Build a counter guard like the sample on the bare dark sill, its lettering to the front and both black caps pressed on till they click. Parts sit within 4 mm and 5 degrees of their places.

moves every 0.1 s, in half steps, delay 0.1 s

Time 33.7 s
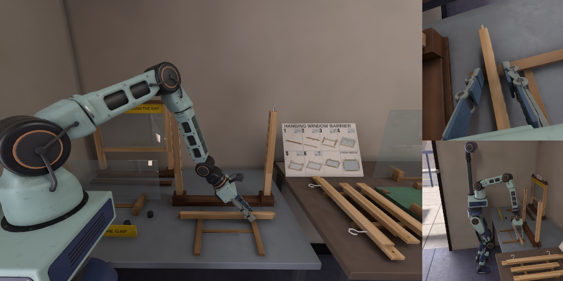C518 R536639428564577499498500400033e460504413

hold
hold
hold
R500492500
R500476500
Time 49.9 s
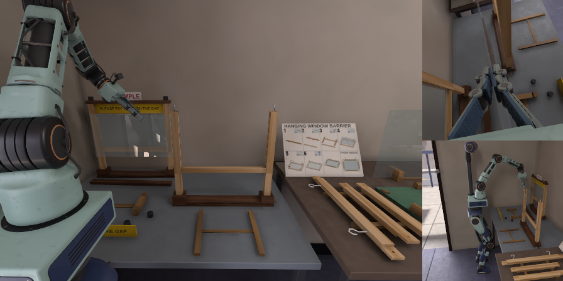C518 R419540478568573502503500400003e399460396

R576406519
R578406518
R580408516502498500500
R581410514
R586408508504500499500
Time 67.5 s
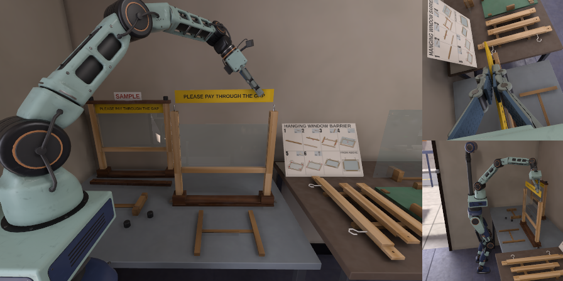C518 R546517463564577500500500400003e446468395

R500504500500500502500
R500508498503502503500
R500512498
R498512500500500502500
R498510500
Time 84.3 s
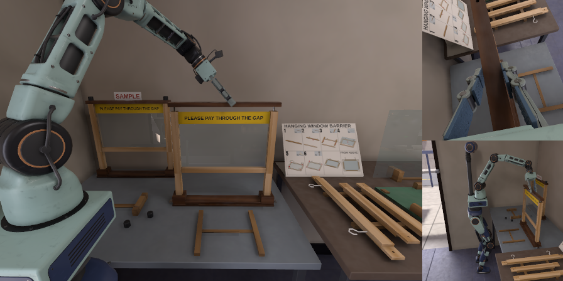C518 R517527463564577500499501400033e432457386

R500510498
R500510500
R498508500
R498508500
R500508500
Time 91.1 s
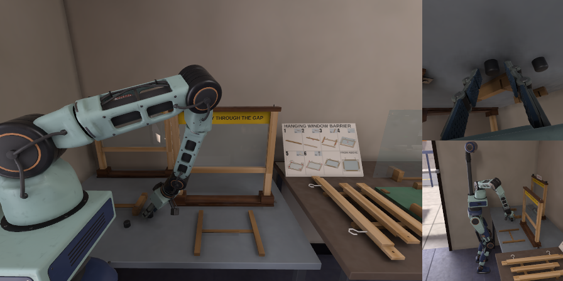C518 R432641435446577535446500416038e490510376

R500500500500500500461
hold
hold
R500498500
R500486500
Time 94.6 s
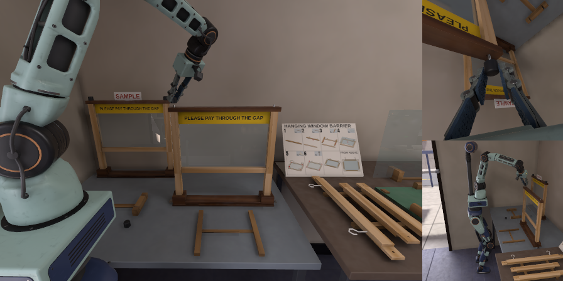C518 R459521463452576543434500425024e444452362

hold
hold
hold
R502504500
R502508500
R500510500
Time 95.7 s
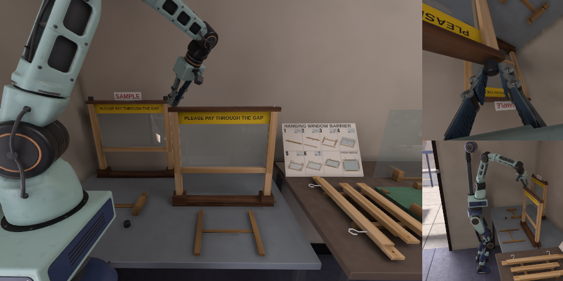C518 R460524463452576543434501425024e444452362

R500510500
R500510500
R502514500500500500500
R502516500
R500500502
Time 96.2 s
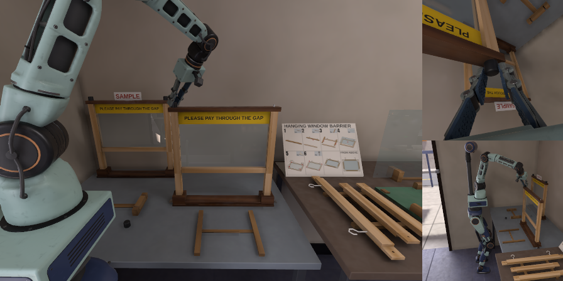C518 R459525463451575544433501425024e445452362

R500500500
hold
hold
hold
hold
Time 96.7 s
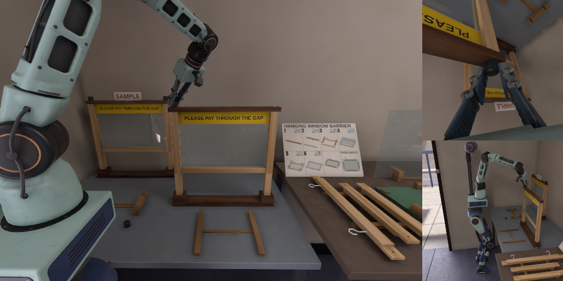C518 R459525463451576544433501425024e444452362

hold
R502500500500500500532
hold
R500500500
hold
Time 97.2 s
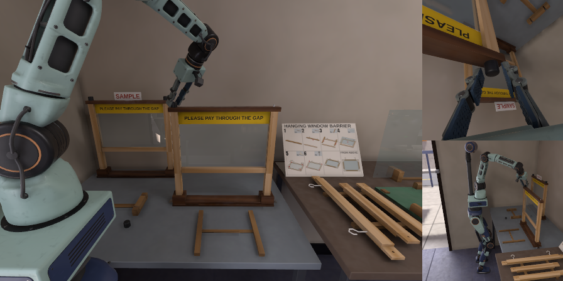C518 R460525463451576544433501425050e445452362

hold
hold
R503496497
R509482494
R514470489
R515464484
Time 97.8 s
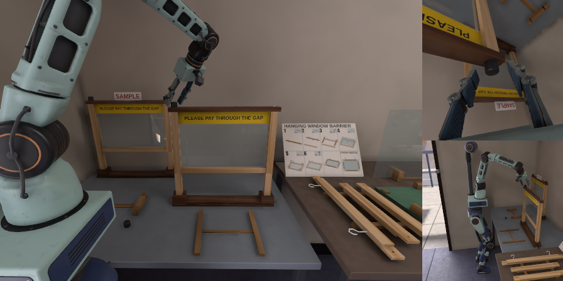C518 R461522462452576544433501425056e444452361

R513472476500498502500
R508494463501494504500
R504520446501492504500
R497542427501492504500
R492560414501492504500
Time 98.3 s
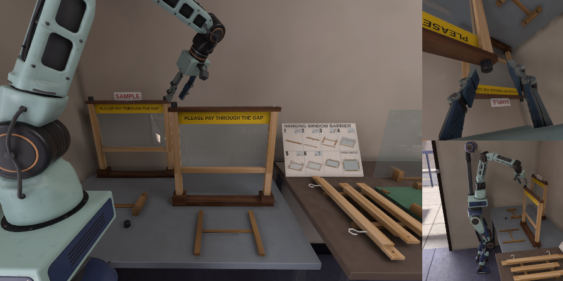C518 R463521452448574543437500423056e442450356

R487574411501490506500
R482584416501490506500
R475592428501490504500
R465598438501488504500
R460602452501488504500
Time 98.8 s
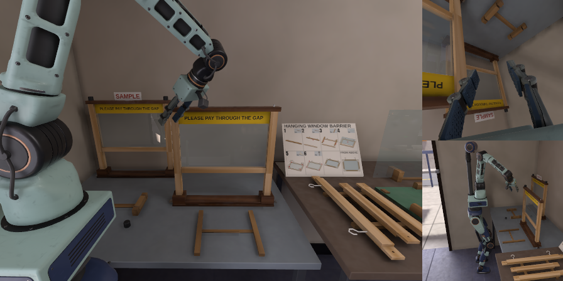C518 R458543430442571540443500418056e442450352

R458606461499488502500
R454606470499490502500e552524502
R450606479500490502500
R449608483502490501500
R447608486502490501500
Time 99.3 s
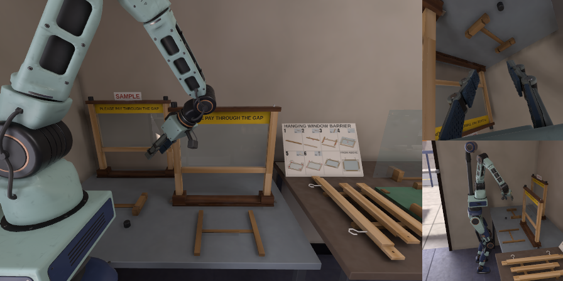C518 R446572421436568535452499413056e458458353

R449608485500490500500
R449606485500490500500
R449606485502492500500
R452608489502492500500
R451608493502494500500
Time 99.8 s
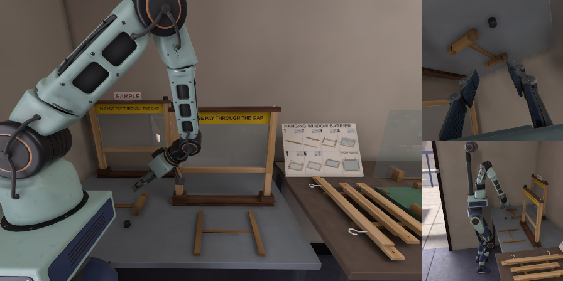C518 R432602417432567530460499409056e479478359

R452604497500496498500
R457592502e551598517
R465574506
R477552508500500498500
R485534506
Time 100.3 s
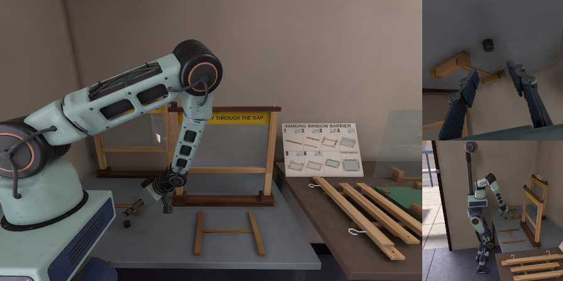C518 R420626417431567527463499407056e492503364

Re507520496
hold
hold
R500500500
R496506501500500500489
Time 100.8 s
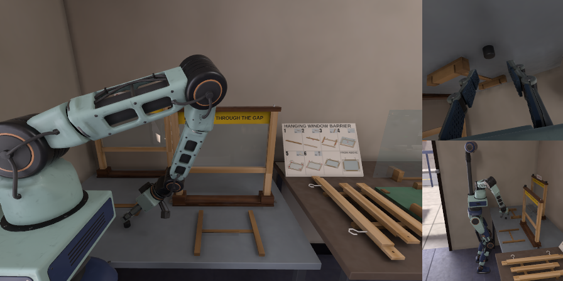C518 R419629418431567527463499407056e493505364

R491518504
R483530508502500500500
R480538509
R480538509500502500500
R483532508
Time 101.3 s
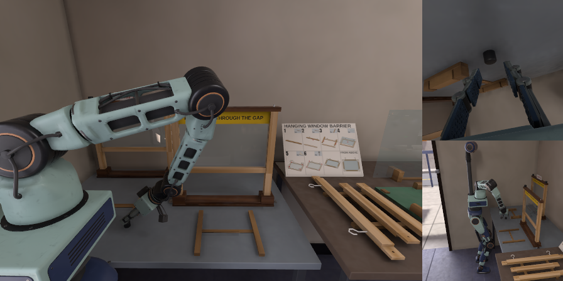C518 R415636419431567528463500407045e495515366

R487526505
R493518504
R494512501
hold
hold
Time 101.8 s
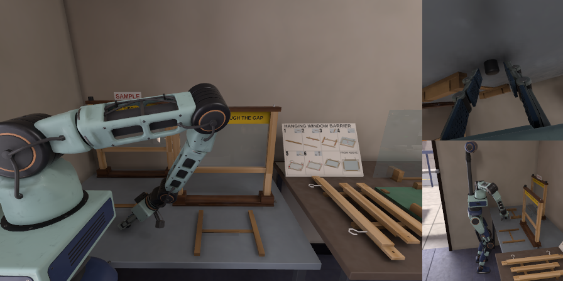C518 R413642420431567528462499407045e495521367

hold
R500500500500500500460
R500500500500500500460
R500500500500500500460
R500500500500500500467
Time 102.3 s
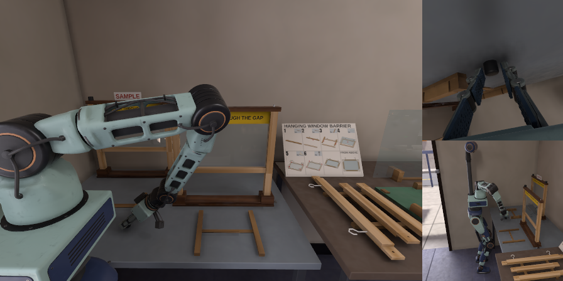C518 R413642420431567528462499407025e495521367

hold
hold
R500494500
R500480500
R504468501
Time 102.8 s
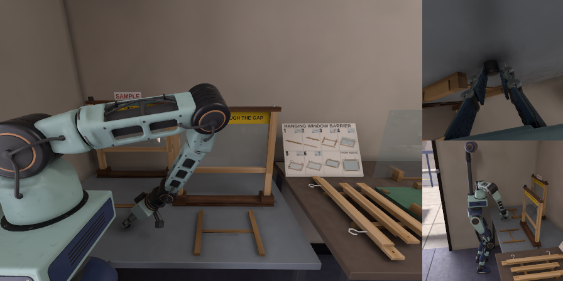C518 R413640420431567528462500407024e495519367

R509464504
R522458505498506500500
R542444511496516499500
R561432514494526499500
R576422517492532500500
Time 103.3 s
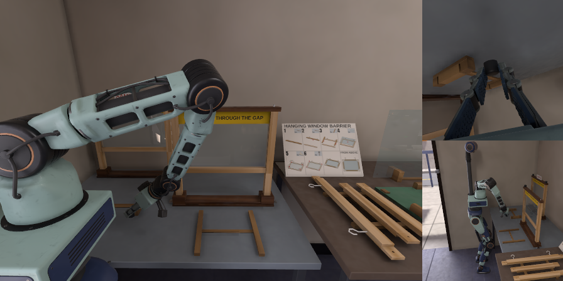C518 R422626423436569533452497412024e492503361

R582418517490534500500
R585414519490534500500
R585414519492534502500
R586412516492536502500
R583412513494536501500
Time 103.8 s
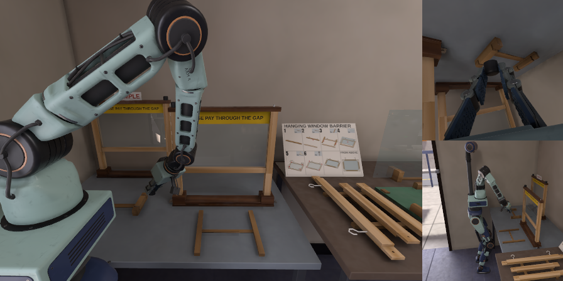C518 R444603427448572546427491433024e479477350

R583412513494536501500
R585410511495538503500
R584408509495540503500
R581408505497540503500
R581410505497542503500
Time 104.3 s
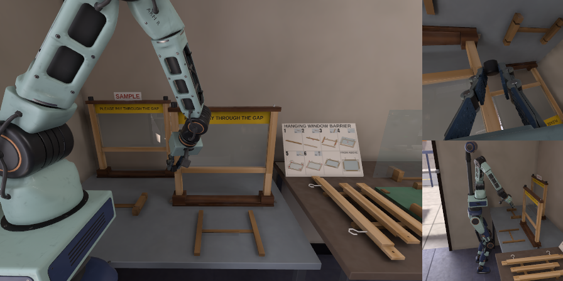C518 R466578430466574557408486463024e458457344

R583408505499544502500
R583408505499544502500
R585410504500544502500
R590412507502544500500
R593414511502544500500
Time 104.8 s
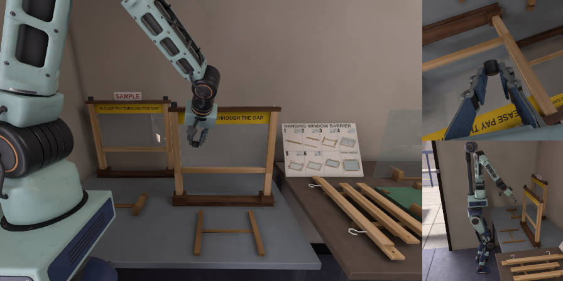C518 R489554431490575566401485502024e439448345

R594420515501544498500
R595426520503542495500
R599432528504542493500
R601440534503538493500
R603446537503536493500
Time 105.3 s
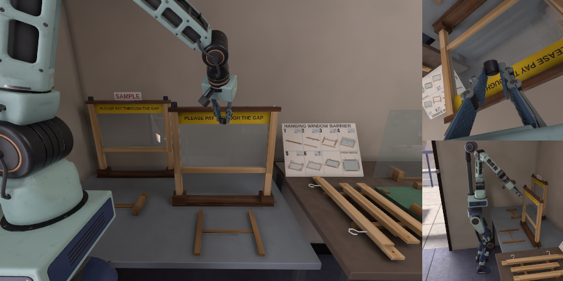C518 R515534437518573566409487539024e435447348

R605452543503534493500
R603458545502532491500
R600464548502530489500
R598470551502528489500
R599476553501528487500
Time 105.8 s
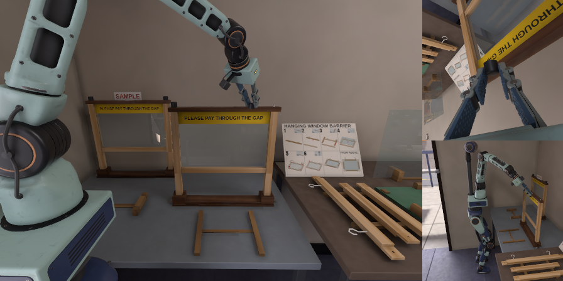C518 R542523450540571558423492563024e445452358

R596482551499528488500
R581488547499524488500
R557494532500518490500
R538500520500512492500
R523508511499508496500
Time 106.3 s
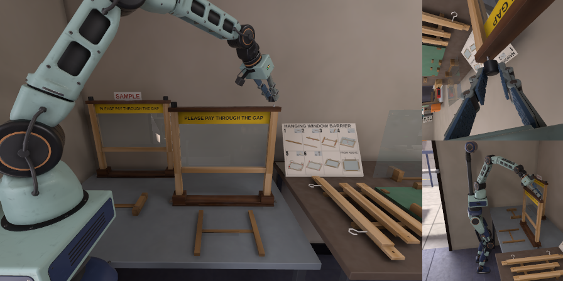C518 R561520460556567549435498576024e452459374

R514510507500506498500
R507506504
hold
hold
hold
R498502500
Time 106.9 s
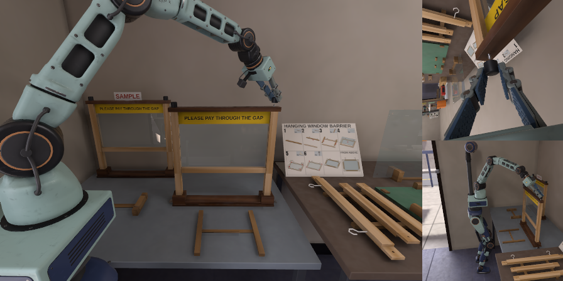C518 R563521461558566548437499578024e453461376

R498506500
R500510500498500499500
R500512500
R498512500
R500510498
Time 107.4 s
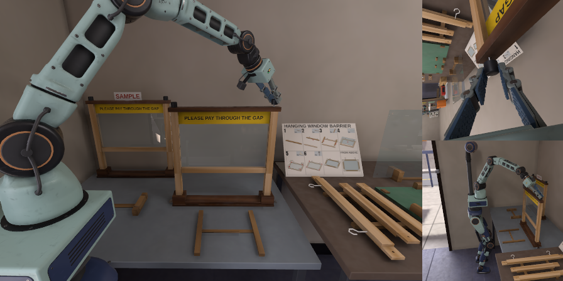C518 R562523461558567547437500578024e452461377

R500510500
R500510500
R500510500
R500510500
R500514500
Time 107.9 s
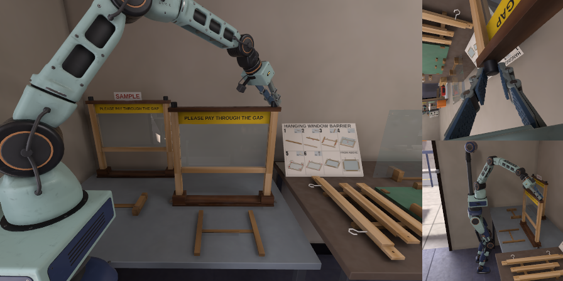C518 R562525461558566547437500578024e453461377

R500518500
R502522500
R502526500
R500502502499500502500
hold
